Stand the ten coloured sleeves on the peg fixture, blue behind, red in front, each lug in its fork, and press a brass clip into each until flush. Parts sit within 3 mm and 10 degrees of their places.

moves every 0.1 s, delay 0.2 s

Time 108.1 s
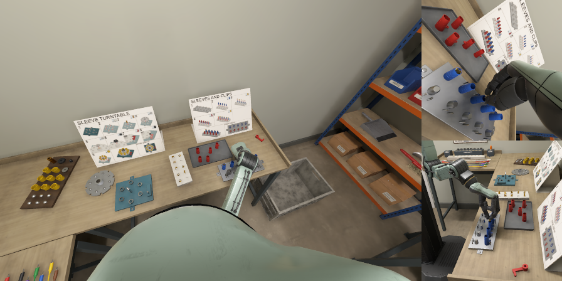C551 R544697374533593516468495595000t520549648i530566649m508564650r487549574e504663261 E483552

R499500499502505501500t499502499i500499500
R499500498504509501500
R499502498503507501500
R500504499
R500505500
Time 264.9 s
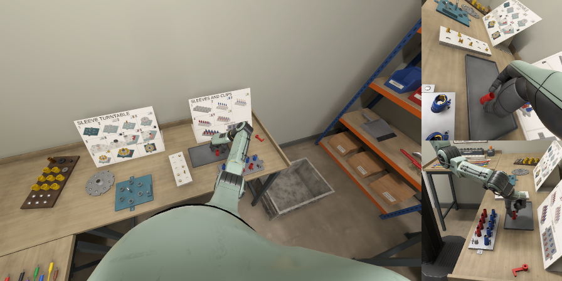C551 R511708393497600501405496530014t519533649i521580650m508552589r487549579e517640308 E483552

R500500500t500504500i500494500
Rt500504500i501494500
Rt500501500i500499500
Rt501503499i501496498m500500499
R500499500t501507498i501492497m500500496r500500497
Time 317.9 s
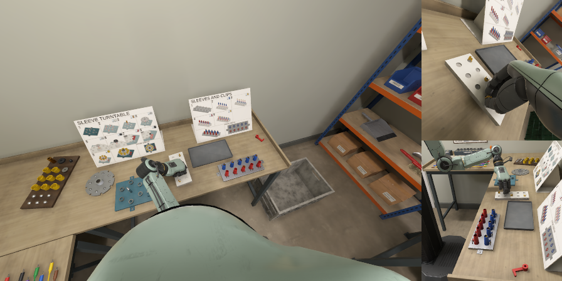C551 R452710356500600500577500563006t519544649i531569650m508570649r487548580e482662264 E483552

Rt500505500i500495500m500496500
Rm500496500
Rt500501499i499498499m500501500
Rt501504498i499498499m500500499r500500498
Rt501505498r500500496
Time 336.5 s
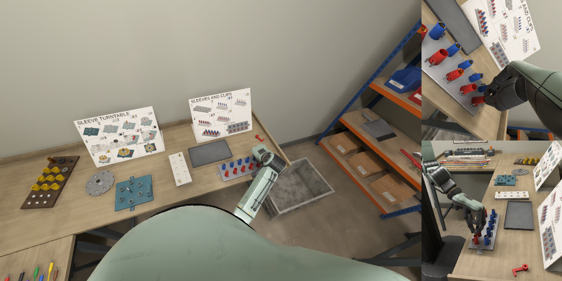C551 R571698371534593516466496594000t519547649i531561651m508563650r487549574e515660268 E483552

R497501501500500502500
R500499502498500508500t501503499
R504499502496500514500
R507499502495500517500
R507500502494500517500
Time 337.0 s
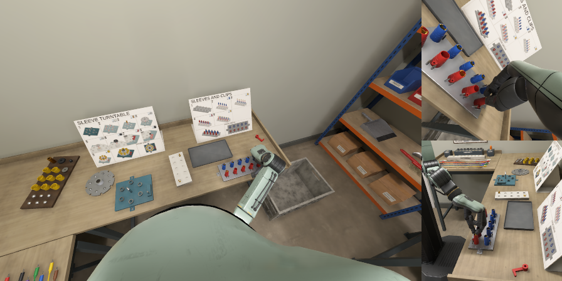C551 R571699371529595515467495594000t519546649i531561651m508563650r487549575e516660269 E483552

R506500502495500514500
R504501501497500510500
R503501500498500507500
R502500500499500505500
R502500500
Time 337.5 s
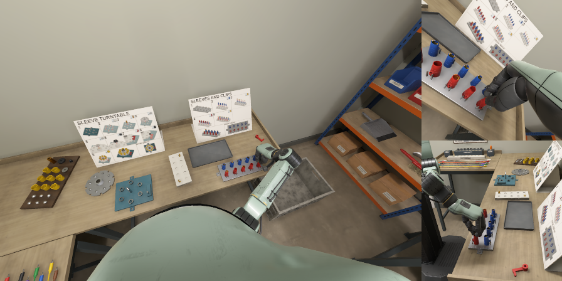C551 R572700371502600507468494595000t519546649i531561651m508563650r487549575e528654278 E483552

hold
hold
hold
Rt501500500i500501500m500501500
Rt500501500
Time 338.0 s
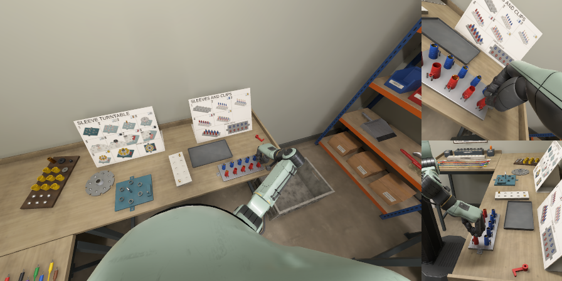C551 R573700372497600506468494595000t519546649i531561651m508563650r487549575e530652279 E483552

Rt500501500
Ri500501500m500501500
Rm500501500
Ri500501500
hold
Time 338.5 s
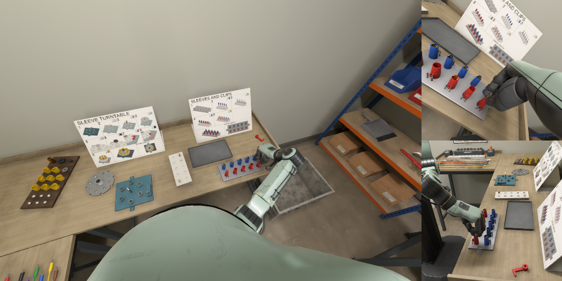C551 R573700372497600506468494595000t519546649i531563651m508564650r487549575e530652279 E483552

hold
hold
Ri500501500m500501500
hold
hold
Ri500501500m500501500
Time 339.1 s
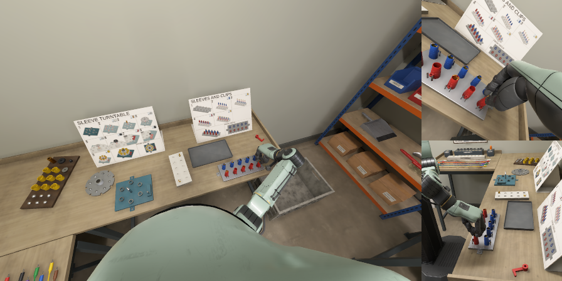C551 R573700372497600506468494595000t519547649i531564651m508565650r487549575e530652279 E483552

hold
Ri500501500m500501500
Ri500501500m500501500
hold
Ri500501500m500501500
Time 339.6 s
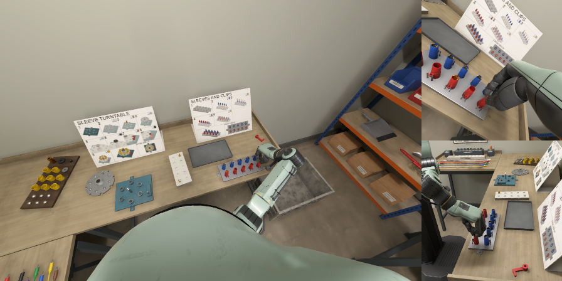C551 R573700372497600506468494595000t519547649i531566651m508567650r487549575e530652279 E483552

hold
Ri500501500m500501500
hold
Ri500501500m500501500
hold
Ri500501500m500501500
hold
Ri500501500m500501500
R500500499
Ri500501500m500501500
R500498499
R500494500i500501500m500501500
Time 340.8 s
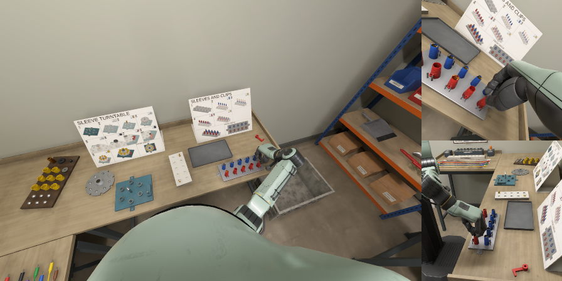C551 R573700371498600506468494595003t519547649i531569651m508570650r487549575e530653279 E483552

R500491501501500500500
R499491503503500501500i500501500m500501500
R499496504504500502500
R500501505505500501500i500501500m500501500
R500504504504500501500
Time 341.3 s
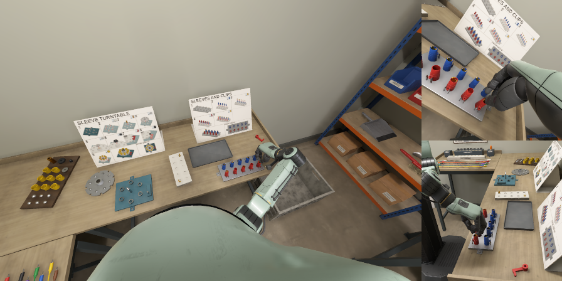C551 R573697372497600508468492595004t519547649i531570651m508571650r487549575e530653279 E483552

R499506502i500501500m500501500
R499505501
R499505500i500501500m500501500
R500504500
R500502500i500501500m500501500
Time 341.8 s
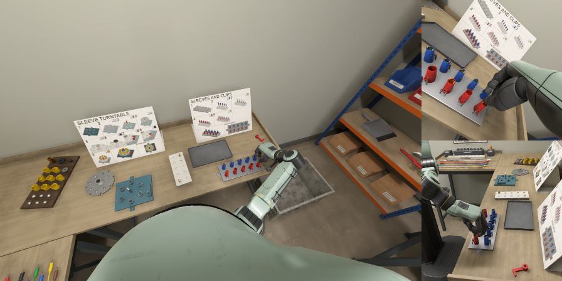C551 R573699374495599513469486594006t519547649i531571651m508572650r487549575e530653278 E483552

hold
R500501500i500501500m500501500
hold
Ri500501500m500501500
hold
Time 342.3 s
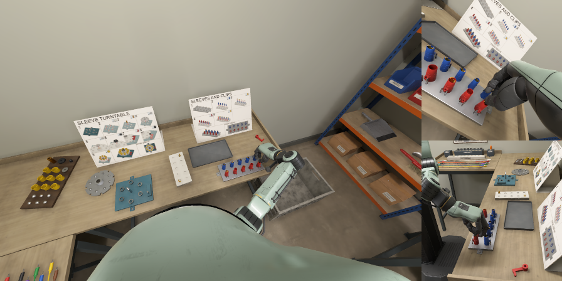C551 R573700374495599513469486594006t519548649i531572651m508573650r487549575e530653278 E483552

Ri500501500
R500497500m500501500
R499490500i500501500
R492484501499503500500
R479484503497507500500i500501500m500501500
R465488505495512499500
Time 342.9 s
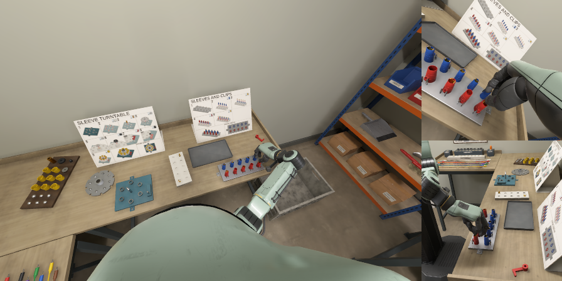C551 R573698374495599513469486594008t519547649i531574651m508575650r487549575e530653278 E483552

R453494506496517499500i500501500
R451498505498518499500
R457500504500516500500i500501500
R467501502502512500500
R476501501503508500500i500501500
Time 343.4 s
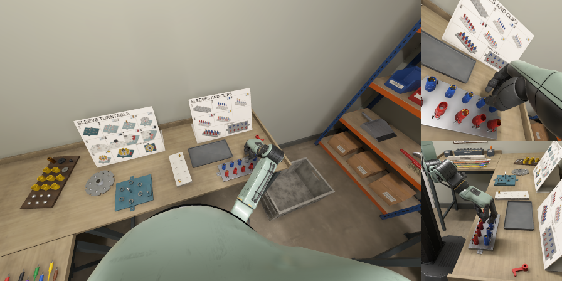C551 R553693376499600507493493599009t519547649i531575651m508576650r487549575e515659272 E483552

R485500501502505500500
Ri500501500
hold
hold
Rt500496500i499499500r500499502
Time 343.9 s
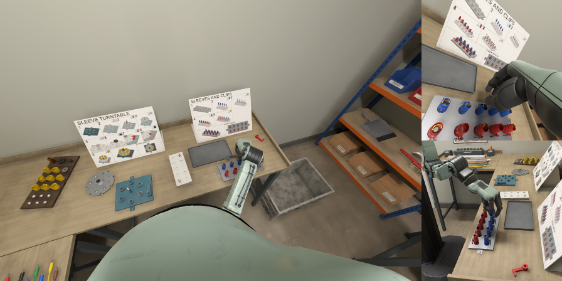C551 R542693377501599510507490599010t519547649i531576651m508576650r487549575e507662267 E483552

Rt500495500i499498500r500499504
Rt500492500i500501499m500503500
Rt500491500i500505499m500507500r500500503
Rt500489500i500509500m500510500
Rt500489500i500510500m500511500
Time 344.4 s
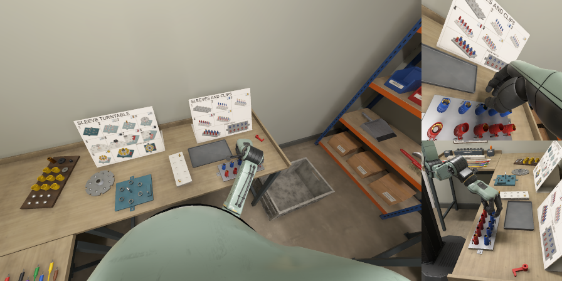C551 R542693377501599510507490599014t519542649i531575650m508576650r487548578e507662267 E483552

Rt500489500i500511500m500511500
Rt500489500i500511500m500511500
Rt500488500i500511500m500511500
Rt500488500i500511500m500511500
Rt500488500i500511500m500510500
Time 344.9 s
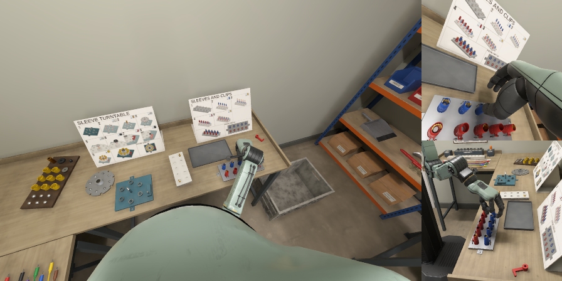C551 R542693377501599510507490599047t519526649i531591650m508593650r487549579e507662267 E483552

Rt500489500i500511500m500511500
R499500500t500505500i500498500m500498500
R492500502498502501500t500512500i500491500m500491500
R483500505495504502500i500489500m500488500
R471500510491508503500t500510500i500491500m500490500
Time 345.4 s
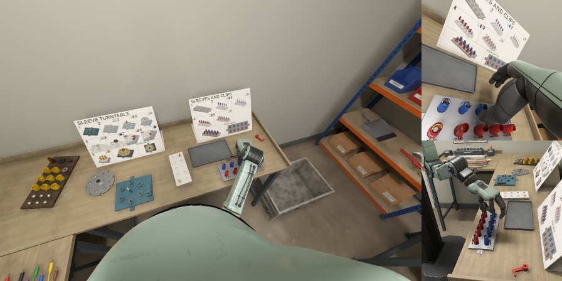C551 R542693377500599510507490599076t519511649i531606650m508607650r487549579e507662267 E483552

R460500513488511504500t500509500i500491500m500490500
R451499515488515504500t500508500i500489500m500489500
R445498515488519502500t500509500i500489500m500489500
R442497513489522500500t500510500i500489500m500489500
R441497511491524499500t500504500m500489500
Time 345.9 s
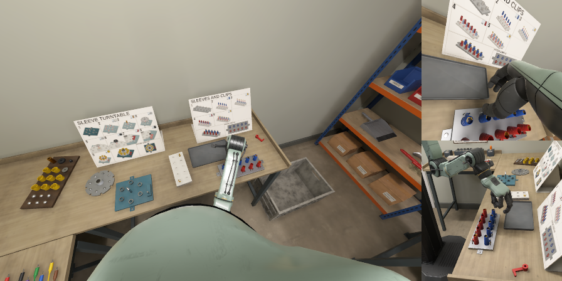C551 R524693382494600494525508597041t519529649i531588650m508589650r487549579e504659275 E483552

R440497510494525498500t500504500i500494500m500494500
R440497508497526496500t500500499i500498499m500499499
R440497506499526495500t501503499i500498499m500499499r500500499
R439498504502526494500t500501500i500499500r500500501
R439501501504525493500t500502500i500498500m500498500r500500499
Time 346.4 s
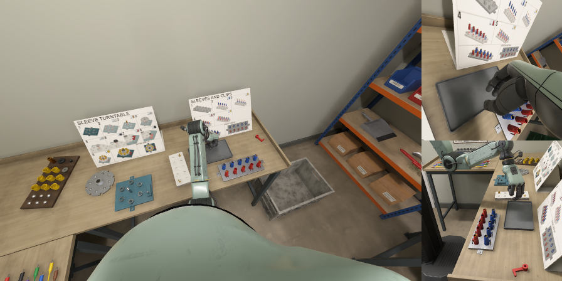C551 R491692387491598483566518573020t519537649i531576650m508576650r487549579e490654290 E483552

R440505498507523493500r500500498
R445511497508519494500m500499500r500500497
R455520495507513497500t500499500i500501500m500501500r500500501
R470524496505508499500t500501500i499500500m500499500r500500501
R486523498503504500500r500500499
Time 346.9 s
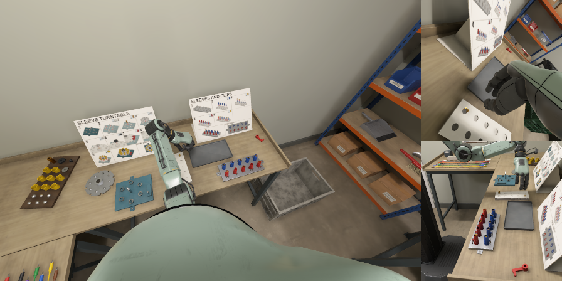C551 R459694388499600495593503537016t520539648i531574650m508574650r487549577e470645299 E483552

R496517499i500499500m500499500
R499508499t500501500r500500498
R500501500t500499500r500500503
hold
hold
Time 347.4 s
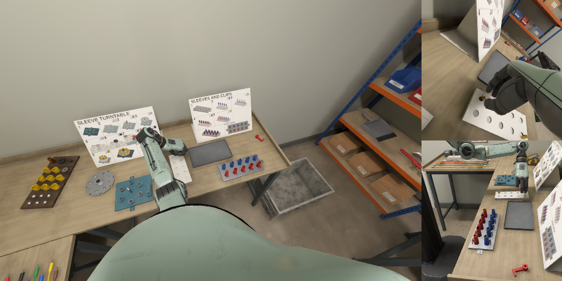C551 R450704387500600500595500530014t520540648i530574650m508574650r487549577e464643299 E483552

R501506505
R502512509500501500500
R502515507
R500514503
R499508500
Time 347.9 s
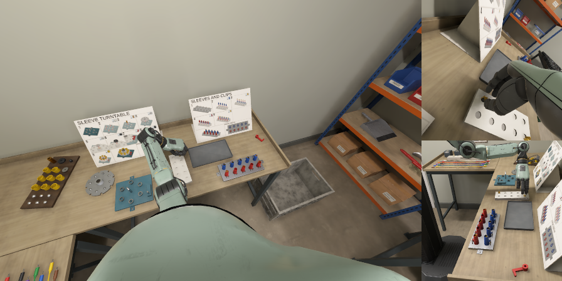C551 R450706389500600500596500530015t520539648i531574650m508574650r487549580e464641301 E483552

hold
R500500500
hold
Rt500501500m500499500
Rt500504500i500496500m500496500
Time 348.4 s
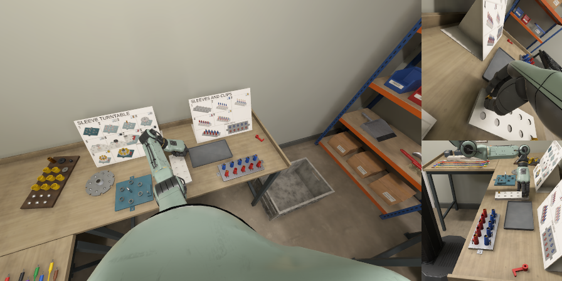C551 R450710390500600500596500529015t520539648i531574650m508574650r487549580e464640302 E483552

R500499500
Rt500504500i500496500m500496500
Rt500504500i500496500m500496500
Ri500496500m500496500
Rt500504500i500496500m500496500
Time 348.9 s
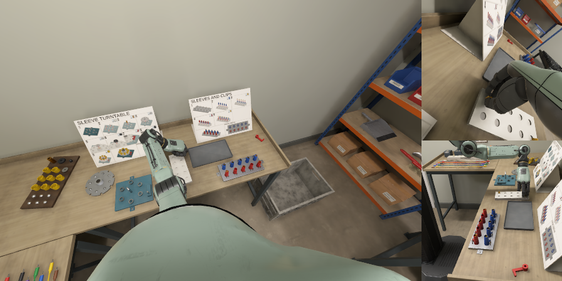C551 R451710390500600500596500529007t520543648i531570650m508569650r487549580e464640302 E483552

Rt500504500i500496500m500495500
Rt500504500i500496500
Rt500501500i499500500m500500499
Rt500503499i499500500m500500499r500500498
R500499500i500500499r500500496
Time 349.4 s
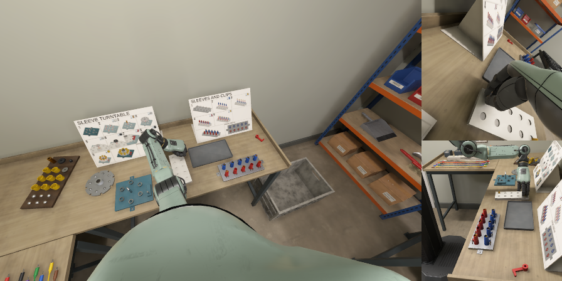C551 R451710390500600500596500529000t520547649i531564650m508564650r487549580e464640302 E483552

R500490500t500504498i500497499m500497499
R501480501t500504499r500500496
R507467502499500500500r500501497
R514459503497499500500
R527460503495495502500
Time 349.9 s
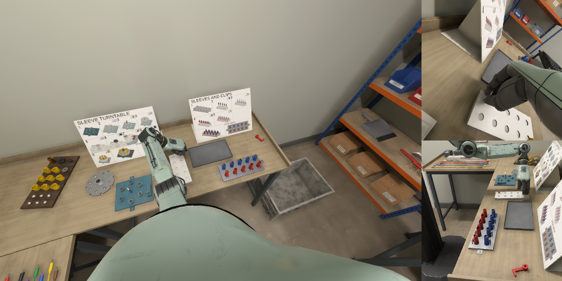C551 R451706390500600500596500529000t520548648i531564650m508564649r487549576e464641302 E483552

R539466503493490504500
R548475501492484505500
R554484499492480506500
R557492497494476506500
R558497494496474506500
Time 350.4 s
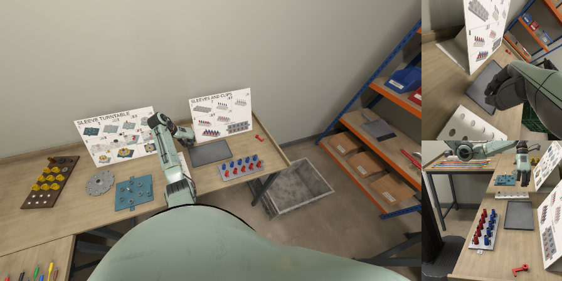C551 R467686391495599490590509543000t520548649i531564650m508564649r487550574e474645301 E483552

R558501491497472505500
R557503489500472503500
R556504488502472502500
R555505486503473501500
R554505484505474499500
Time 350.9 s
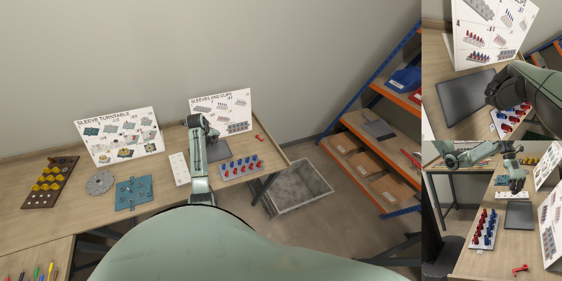C551 R498684387493598480557521580000t520548649i531564650m508564649r487550574e493653292 E483552

R552505483507475497500
R551505482508476495500
R549506481508477493500
R548507480509479491500
R547508480509480489500
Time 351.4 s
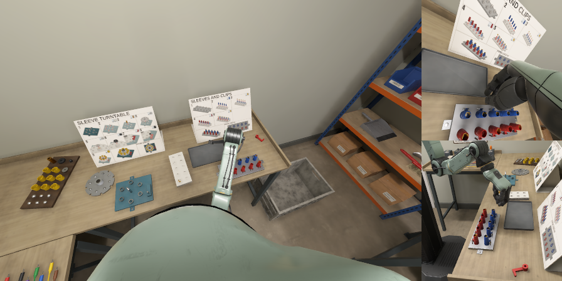C551 R528687379504599489511510599000t520548649i531564650m508564649r487550574e505659278 E483552

R545510480509482486500
R543513480509483484500
R532516485506488487500
R517517492503494492500
R505514497501498496500
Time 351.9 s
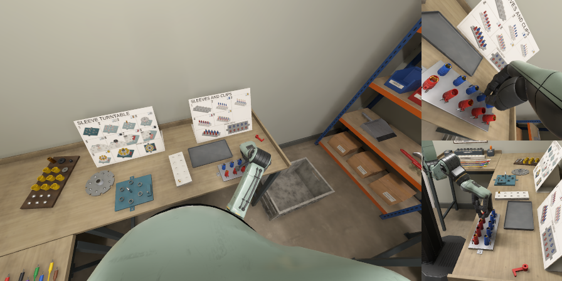C551 R554692368527596512474495597000t520548649i531564650m508564649r487550574e508662264 E483552

hold
hold
hold
R500500500
R500502500
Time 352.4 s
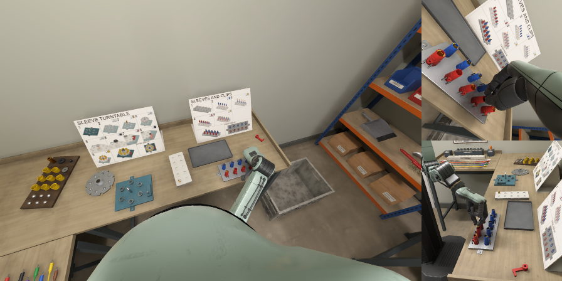C551 R559697366533593516469495595000t520548649i531564650m508564649r487550574e507663260 E483552

R499505500501501500500i500499500m500498500
R499505500t500503499
R499504500
R498502500r500500501
R498501500500500501500
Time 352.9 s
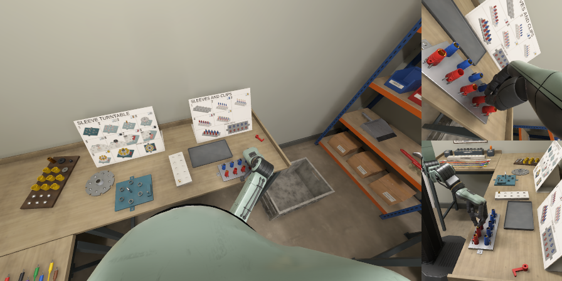C551 R559699366533593516470494595000t520548649i531565650m508564650r487550574e507663260 E483552

R500499501498500507500
R504498502495500514500
R507499503494500517500
R507500503495500517500
R506501501496500514500
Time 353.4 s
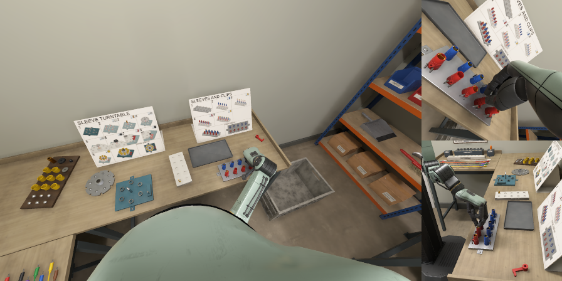C551 R559699367523596513471494595000t520548649i531564650m508564650r487550574e510662264 E483552

R505501500497500510500
R503501500497500507500
R503501501498500505500
hold
hold
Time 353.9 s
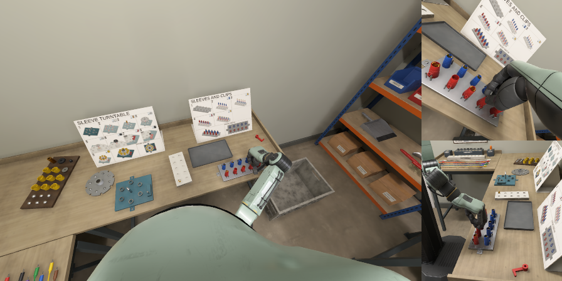C551 R561700367500600506472494596000t520548649i531564650m508564650r487550574e519658272 E483552

R499500499
hold
hold
hold
hold
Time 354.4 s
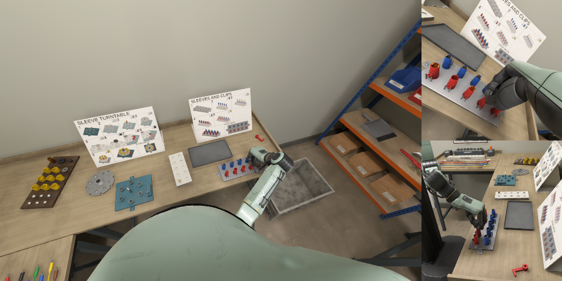C551 R561700367498600505472494596000t520548649i531564650m508564650r487550574e520658272 E483552

Rt500501500i500501500m500501500
Rt500501500
Rt500501500
Ri500501500m500501500
hold
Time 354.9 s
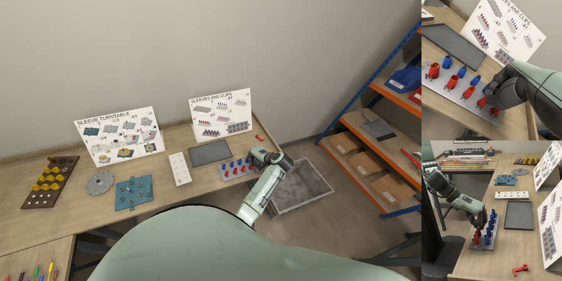C551 R561700367498600505472494596000t520548649i531565650m508565650r487550574e520658272 E483552

Ri500501500
hold
hold
hold
Ri500501500m500501500
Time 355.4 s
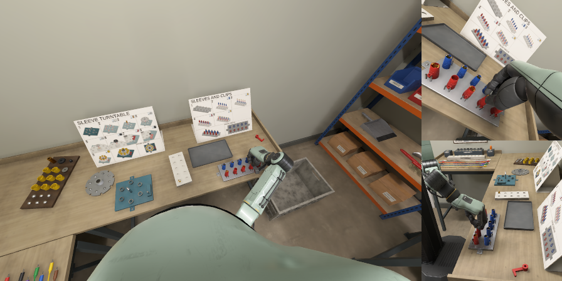C551 R561700367498600505472494596000t520548649i531567650m508566650r487550574e520658272 E483552

hold
hold
Ri500501500m500501500
hold
hold
Ri500501500m500501500
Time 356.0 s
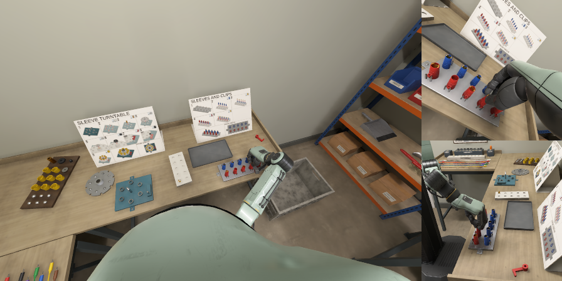C551 R561700367498600505472494596000t520548649i531568650m508567650r487550574e520658272 E483552

hold
Rm500501500
Ri500501500m500501500
hold
Rt500499500m500501500
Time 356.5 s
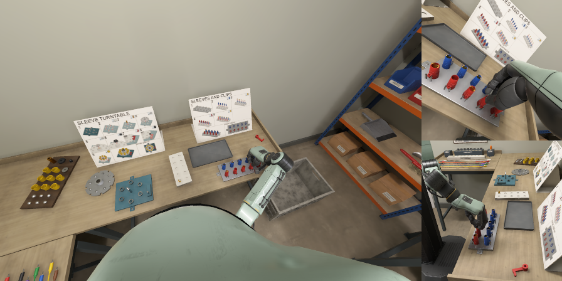C551 R561700367498600505472494596001t520548649i531569650m508569650r487550574e520658272 E483552

Ri500501500
Rm500501500
hold
R500500499i500501500m500501500
hold
R500499499m500501500
R500496499i500501500
R500493500501500500500m500501500
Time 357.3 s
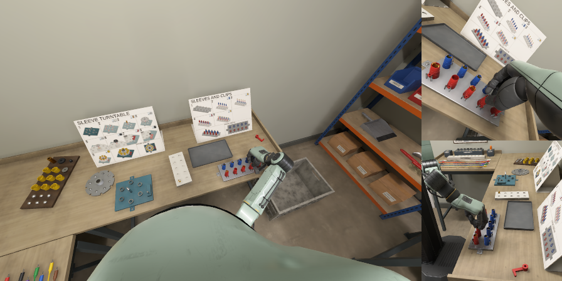C551 R561700367498600505472494596004t520548649i531571650m508571650r487550574e520658272 E483552

R500491502502500500500
R500494504503500501500i500501500m500501500
R500498506505500502500
R500502505505500501500m500501500
R500505503503500501500i500501500
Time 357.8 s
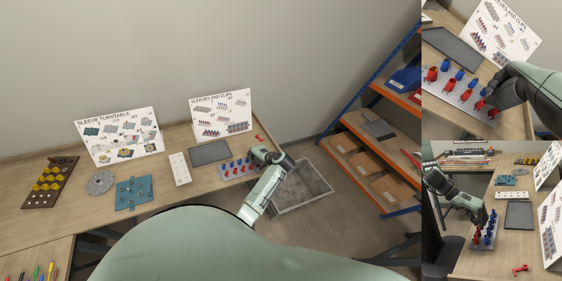C551 R561697368497600509472490595005t520548649i531572650m508572650r487550574e520658272 E483552

R500506502m500501500
R500505501
R500504500i500501500m500501500
R500503500
R500502500m500501500
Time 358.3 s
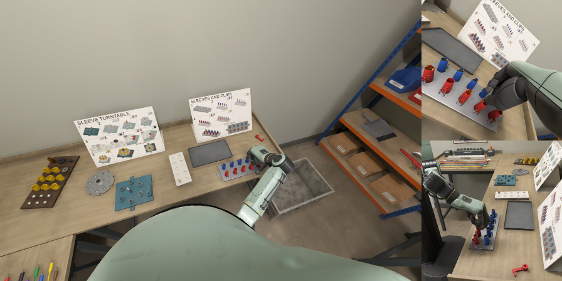C551 R561699370496599513472486595006t520548649i531573650m508573650r487550574e520658271 E483552

Ri500501500
Rm500501500
hold
Ri500501500m500501500
hold
R499500499m500501500
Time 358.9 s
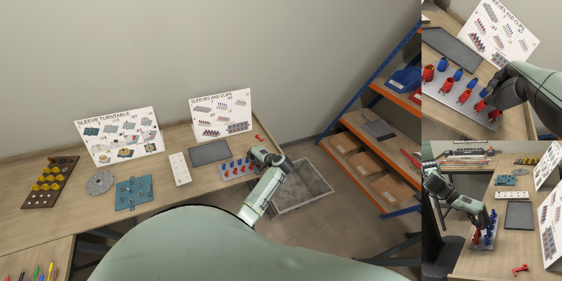C551 R561700370496599513472486595007t520548649i531575650m508574650r487550574e520658271 E483552

R499492500
R496483500500498500500m500501500
R479482496499490500500
R461487493498483499500
R453494491498479499500m500501500
